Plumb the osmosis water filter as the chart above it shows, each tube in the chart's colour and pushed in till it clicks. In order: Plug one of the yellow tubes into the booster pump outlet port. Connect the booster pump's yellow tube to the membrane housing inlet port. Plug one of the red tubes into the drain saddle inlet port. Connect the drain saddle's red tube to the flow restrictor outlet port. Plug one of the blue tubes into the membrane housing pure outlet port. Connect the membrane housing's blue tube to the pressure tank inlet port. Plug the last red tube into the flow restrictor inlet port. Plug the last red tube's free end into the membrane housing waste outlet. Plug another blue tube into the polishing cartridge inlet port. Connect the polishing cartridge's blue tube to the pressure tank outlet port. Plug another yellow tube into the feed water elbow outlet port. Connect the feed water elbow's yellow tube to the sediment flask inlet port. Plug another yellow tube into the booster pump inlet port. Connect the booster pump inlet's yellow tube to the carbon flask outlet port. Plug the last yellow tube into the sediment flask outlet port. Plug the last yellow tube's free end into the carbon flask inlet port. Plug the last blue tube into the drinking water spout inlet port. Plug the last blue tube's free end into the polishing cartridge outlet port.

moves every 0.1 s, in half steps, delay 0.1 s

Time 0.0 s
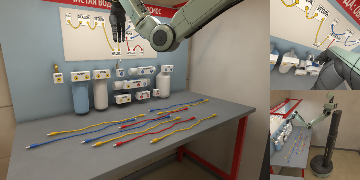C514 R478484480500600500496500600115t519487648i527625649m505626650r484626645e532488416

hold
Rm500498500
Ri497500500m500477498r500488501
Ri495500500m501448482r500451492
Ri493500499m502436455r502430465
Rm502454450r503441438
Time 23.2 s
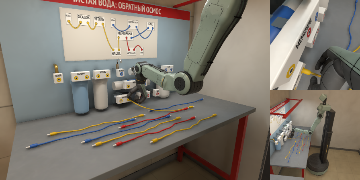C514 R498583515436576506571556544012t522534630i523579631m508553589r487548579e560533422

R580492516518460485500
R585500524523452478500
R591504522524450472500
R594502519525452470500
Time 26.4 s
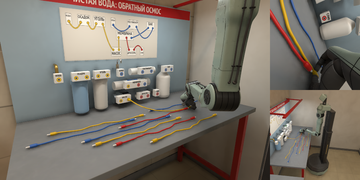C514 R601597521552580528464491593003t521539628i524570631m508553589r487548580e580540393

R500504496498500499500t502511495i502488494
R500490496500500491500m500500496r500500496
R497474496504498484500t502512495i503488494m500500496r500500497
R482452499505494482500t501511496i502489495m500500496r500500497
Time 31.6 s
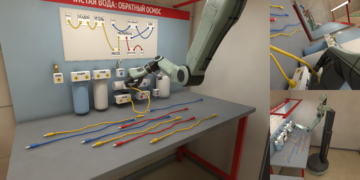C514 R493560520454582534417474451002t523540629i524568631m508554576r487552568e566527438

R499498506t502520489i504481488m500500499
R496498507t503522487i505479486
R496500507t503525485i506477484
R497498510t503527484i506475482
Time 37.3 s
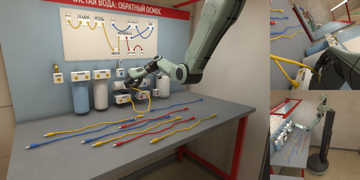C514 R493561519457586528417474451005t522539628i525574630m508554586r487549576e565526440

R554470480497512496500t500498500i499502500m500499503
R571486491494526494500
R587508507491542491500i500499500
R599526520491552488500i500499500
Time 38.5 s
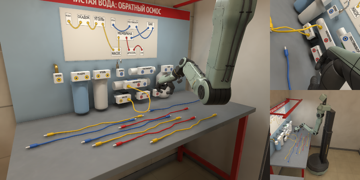C514 R560573520515591537417491555011t522535628i523578630m508553590r487548580e580540402

R612518479514552483500
R606516476514548483500
R589524475515538485500
R569536478513528489500
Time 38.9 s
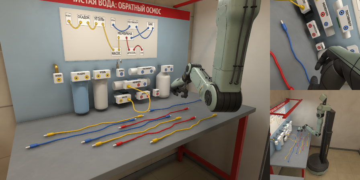C514 R582576516536586537438492578011t522535628i523578630m508553590r487548580e580540390

R540546485507518490500
R515548492
R503532499502502496500
hold
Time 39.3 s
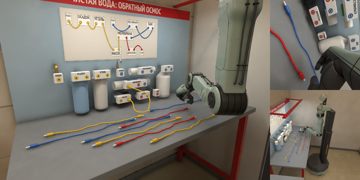C514 R590586513544582537446491584011t522535628i523577630m508553590r487548580e579540383

R498502499
hold
hold
hold
R500528500501500498500
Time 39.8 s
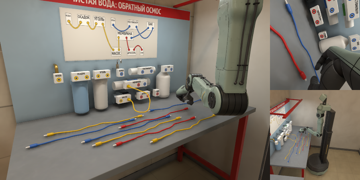C514 R590586513544582537446491584011t522535628i523577630m508553590r487548580e579540383

R501556498502502496500t500501500i500498500
R501558498t500504500i501495500
R498544499
R500524500i501495500
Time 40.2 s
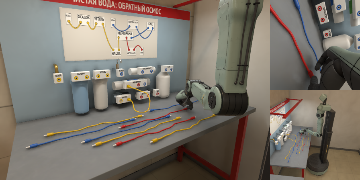C514 R590595513546581537447491584009t522536628i524576631m508553590r487548580e579540383

R501508498t500502500i500495500
Ri500495500
Rt500502500i500495500
Rt501500500i500498499
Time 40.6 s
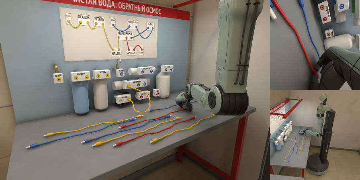C514 R590597513546581538447491584003t522540628i524570631m508553590r487548580e579540383

R501506498t501505497i501494496m500500497r500501497
R501504498499502497500t502510495i502490494m500499496r500500496
R502492496502502492500t502511495i502489494
R501476498506500485500t502512495i502488494m500500496r500500497
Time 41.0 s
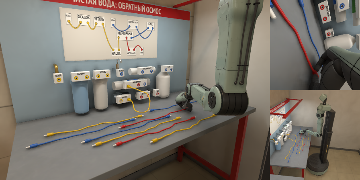C514 R590597513546580537447491585002t522540627i524569630m508552587r487549577e579540383

R493454512507494474500t501509497i501491496m500500496r500500497
R484446525506488469500t501505498i501494498m500500496r500500497
R470466543492478473500m500500496r500501497
R457490558478468481500m500500496r500501497
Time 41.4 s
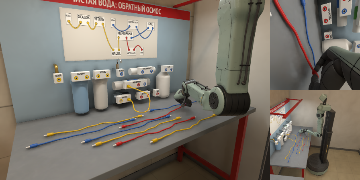C514 R589589515558570543443497582001t522540628i524569631m508552582r487549573e580540382

R448502563470460488500t501507498i501494497m500500496r500501497
R443502558468452492500t501508497i501492496m500501497r500501497
R440498552471446495500t501509496i502491495m500501498
R441494545476440498500t501511495i502490494m500502498r500501498
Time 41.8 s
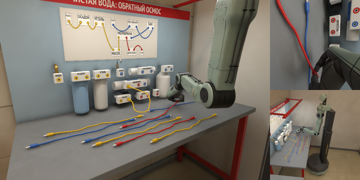C514 R578588528553571546422520560002t522540628i524569631m508552577r487550569e579540402

R447490539480438498500t501512494i502488493r500501499
R454490534482436499500
R462492527485436503500t502514494i503487493
R472492521487436507500
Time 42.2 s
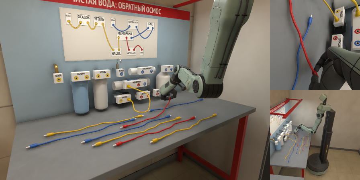C514 R565587538532578554405529515002t522540628i524569631m508554576r487551568e578535421

R483494514489436508500
R492496511492438511500
R491498520493448512500
R482496538496462511500
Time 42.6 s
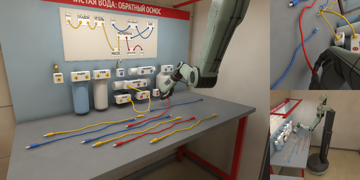C514 R559585542501583556409524466001t522541628i527569631m508554576r487551568e581528438

R472494546498474508500
R468494546498488504500
R473496538499498502500
R486498517
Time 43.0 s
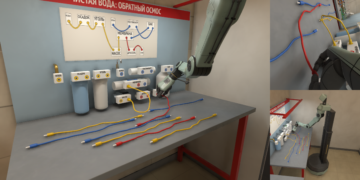C514 R552585551484583553417518447001t522541628i527569631m508554576r487551568e582517455

hold
Rt502511495i500487493
Rt502507497i499491495r499501499
R502498501t502505497i499493496
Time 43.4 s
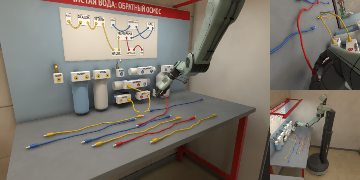C514 R551584553484583553417517448001t522541628i526569631m508554576r487551568e581514458

R504494502t502506497
R504492505
R499496506
R496500507
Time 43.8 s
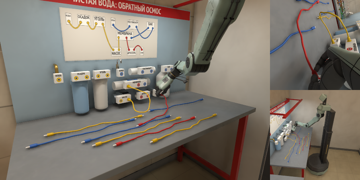C514 R551583554484583553417517448003t523540629i524569631m508554576r486552567e581514458

hold
hold
hold
hold
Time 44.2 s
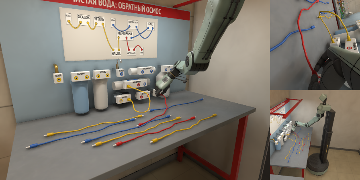C514 R551584555484583553417517448003t523540629i524569631m508554576r486552567e581513459

hold
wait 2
R497500496
R496502495
hold
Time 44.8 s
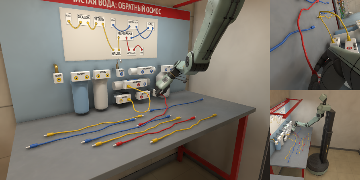C514 R551584554484583553417517448003t523540629i524569631m508554576r486552567e581513459

hold
R499500502
hold
hold
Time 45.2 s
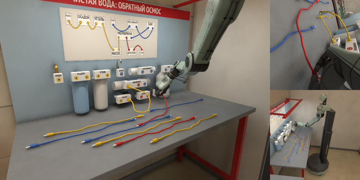C514 R550584554484583553417517448003t523540629i524569631m508554576r486552567e581514459

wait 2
R496500503
R494500506
R496500507
R498500504t499507497
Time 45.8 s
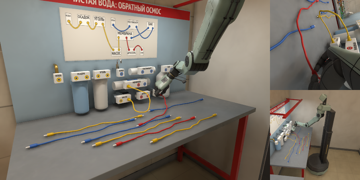C514 R549584555484583553417517448003t523540629i524569631m508554576r486552567e580512460

hold
hold
hold
R499500502
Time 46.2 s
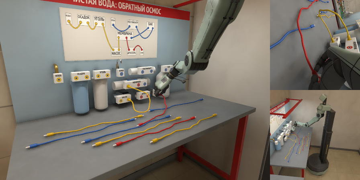C514 R549584556484583553417517448002t522540629i524569631m508554576r486552567e580512460

R501500503500498500500t501510495i502490495m500500501r501499501
R501498503t501513494i502488494
Ri503487493
R498500504t501515493i503485492
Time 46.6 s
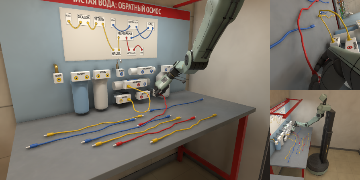C514 R549584556483583553417517447002t522540629i524569631m508554576r486551567e581511461

R497500505t502518491i503483490m500500499
R497500505t502515493i502486492r500501499
R494498506t502517491i502483490
R493500508t502520489i500482488
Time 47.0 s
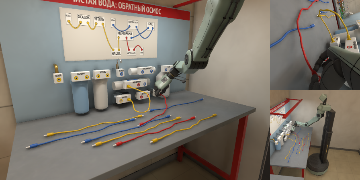C514 R549584557484583553417517447001t522541629i528568631m508554576r487551567e581511462

R491500509t503522488i500480487
R489498512t503525486i502477484
R491498513t505527483i504475481
R493496512
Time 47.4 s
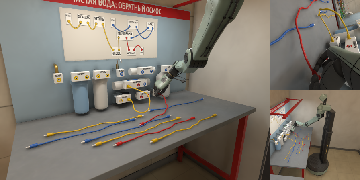C514 R548584557484583553417517447002t522540629i525568632m508554576r487552567e580509464

hold
hold
R498498504t502515493i503486492
R501500498t499500500i500499500
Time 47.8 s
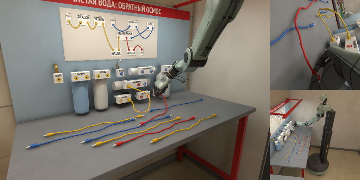C514 R548584557483583552417517447002t522540629i525568632m508554576r487552567e580509464

R500502496t499499500i498501500
R501502494t499499500
R503500495496502498500t500499500i499501500
R504502493493502496500t500499499i500501499
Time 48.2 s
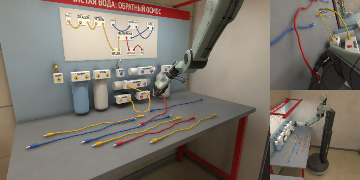C514 R548584557483583553417517447004t522539629i525569632m508554576r487552567e580510462

R507504492492502493500t500495499i499506499m500500501r500500501
R509508491492502493500t500496500i498507499m500499506r500498505
R506506494495500497500t500498500i498505499m500499507r500496508
Rt500501500i499501499m500500507r500497508
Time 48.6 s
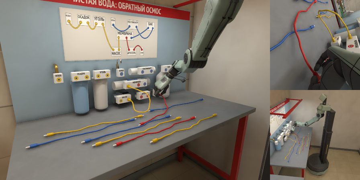C514 R550585555488586549417518448010t522535628i524574631m508554577r487552568e580509463

Rt500502500m500500507r500499507
Rt500502500m500499506r500500505
hold
Rm500500502
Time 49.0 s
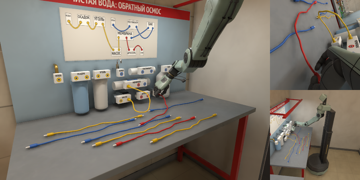C514 R550585555488587548417517447008t522537629i524576630m508553587r487549578e580509464

R501502498i500499500m500500502r500500501
Rt500503500i500495500
Rt500504500
Ri500495500
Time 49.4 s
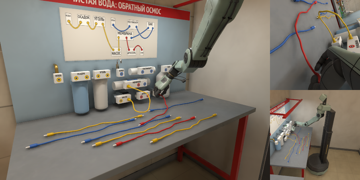C514 R550586555488587548417517447005t522539629i524573631m508552590r487548580e580509463

Rt500503500i500495500
Ri500495500
Rt500503500i501495500
Rt501502498i501497498m500500499
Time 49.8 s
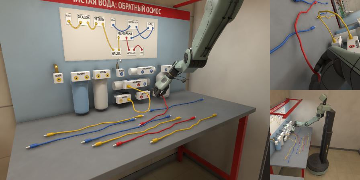C514 R550586555488587548417517447000t522542629i524568631m508552590r487548580e580509463

Rt502513494i503488493m500500497r500500497
Rt503521488i504480487m500499496r500500496
Rt503524486i504478485m500500496
R499498502t503521488i503480487m500500496r500500496
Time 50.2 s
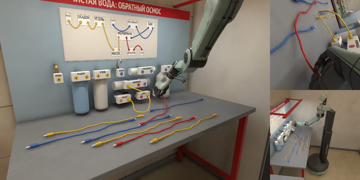C514 R551586555488587548417517447000t523545628i526565630m508552586r487549576e580509463

Rt502517491i503484491m500500496
R494496511t501513493i502488493m500500496r500500497
R490496518t502516492i503485492m500500496r500501497
R489494524t502518490i503483489m500500496r500501497
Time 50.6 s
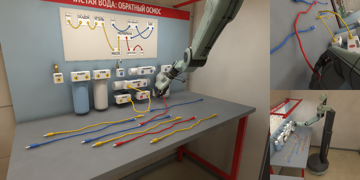C514 R550586555488587547417517447000t524545628i527565630m508552581r487549573e580508464

R486496526t502521488i502481487m500500496r500501497
R482494529t503523487i504479486m500501497r500501497
R481490531t503525485i505477484
R480490532i505477485m500502499r500501498
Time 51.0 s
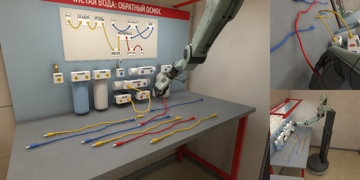C514 R550587555488587547417517447000t523545627i525565629m508553577r487550569e580505467

Rt503525486m500501499r500501499
R487490520
R497496505
R498496504
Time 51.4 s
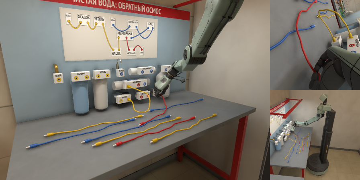C514 R550586556487587548417517447000t523545627i525564629m508554576r487551568e580507466

hold
R497496505
hold
R495498504t503524485
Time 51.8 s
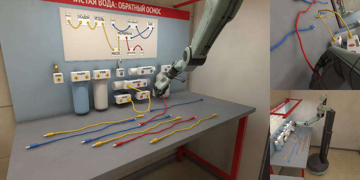C514 R550586556488587548417517447000t523545628i525564630m508554576r487551568e580507466

R497498501t502517490i503485490m500499503r500499502
R499500497t500502498i500500498m500499507r500497507
Rt499492502i498511501m500498510r500497509
R500498496t500490502i498513501m500499509r500499507
